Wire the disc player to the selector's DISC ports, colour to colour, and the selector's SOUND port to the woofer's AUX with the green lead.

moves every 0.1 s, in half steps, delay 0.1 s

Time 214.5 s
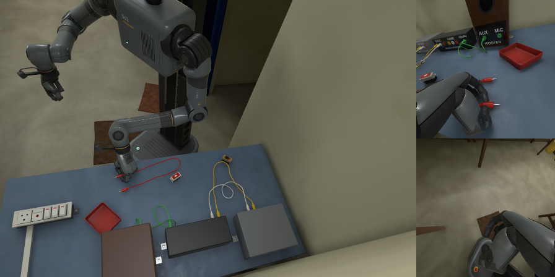C556 R365721424539583460440556557006t517530608i525562609m506544575r487540567e364689517 L437762358468593484426486566000t516468607i524448609m506456568r487460559e514713424

L500468500t502494498i499507496m500500497r500499498
L500466500m500499498
L500478500r500499499
Lr500499500
hold
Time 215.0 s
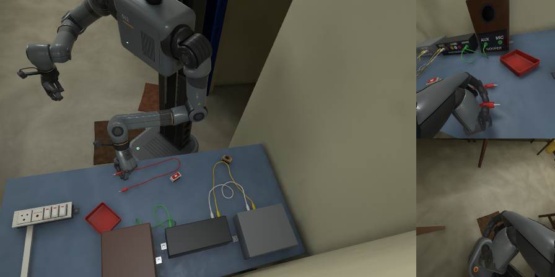C556 R365721424539583460440556557006t517530608i525562609m506544575r487540567e364689517 L438754358468593484426486566001t516469608i524448609m506455564r487458556e514713424

hold
L503470490496500502500e506498489
L506438479492500504500e510498485
L511416470489498507500e510496485
L514404466487498510500e510496485
L517400462486498512500e510496485
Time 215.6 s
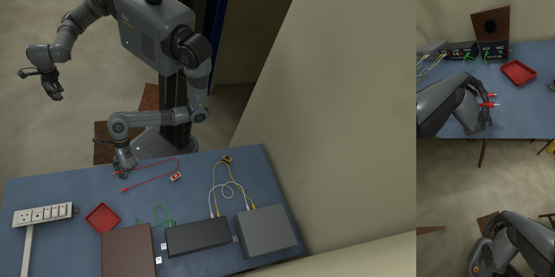C556 R365721424539583460440556557006t517530608i525562609m506544575r487540567e364689517 L439743354465591479426487567001t516469608i524448609m506455564r486457557e515713422

L521400463484496513500t503493497e508496483
L526400464484492513500e505496484
L528400464483490515500e502496484
L532402466483488515500e500498484
L536404467482484516500e498498483
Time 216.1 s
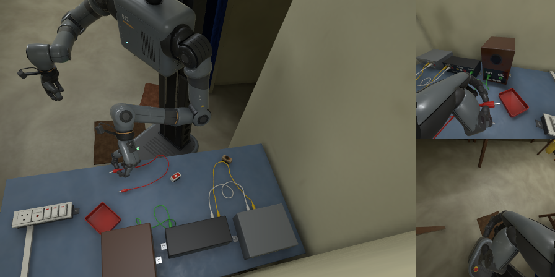C556 R365721424539583460440556557006t517530608i525562609m506544575r487540567e364689517 L445716343456582465425487565001t517469608i524448609m506455564r486457557e517712417

L539406467480482515500t502492497i499508495e494498482
L543406468480480515500t502490496i499510493e492496481
L548410469480478515500t502489495i499511492e486498482
L552414470479474514500t503487494i499512491e464504497
L561422471481470511500t503486493i499513490e453508509
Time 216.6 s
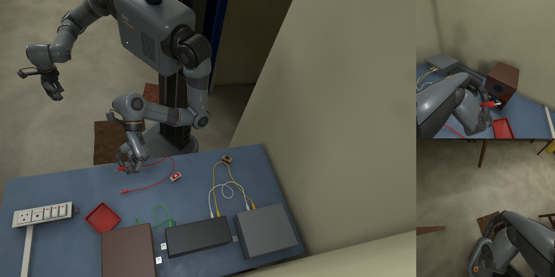C556 R365721424539583460440556557006t517530608i525562609m506544575r487540567e364689517 L456690334452568444417486554001t517469608i524448609m506455564r486457557e515711413

L568432472481468508500t504485493i499514490e460502502
L577452474483466502500
L585472476487464497500
L596488481491462495500
L600500489495460493500t503487495i499513491
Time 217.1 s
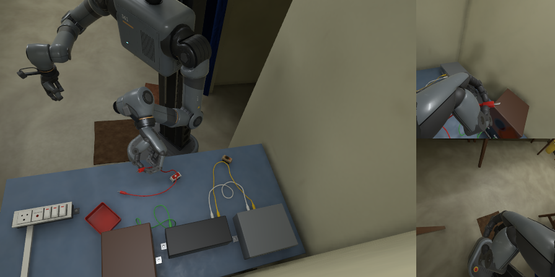C556 R365721424539583460440556557006t517530608i525562609m506544575r487540567e364689517 L476674326469555422405488529000t517468607i524448609m506455564r486457557e509712412

L601510498499462492500t503486494i499513490
L601516501501464493500i499514490e511504524
L603522505502466491500t504487495i499513491e509506527
L603528508506466492500t504486494i499514490e517504524
L602530509507468495500e524500521
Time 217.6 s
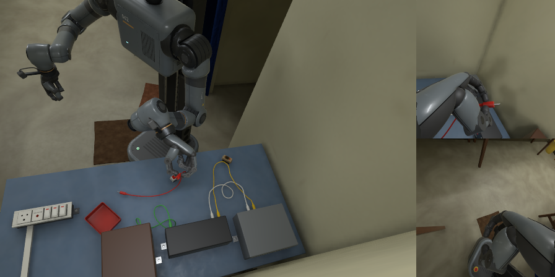C556 R365721424539583460440556557006t517530608i525562609m506544575r487540567e364689517 L504677325500555417400494496000t517468607i524448609m506455564r486457557e513712417

L602532509508470496500e524498521
L601538511508472499500i499514489e526498518
L597542513510474503500e533496516
L596544514513476506500e526496515
L594550516514476508500e515498517
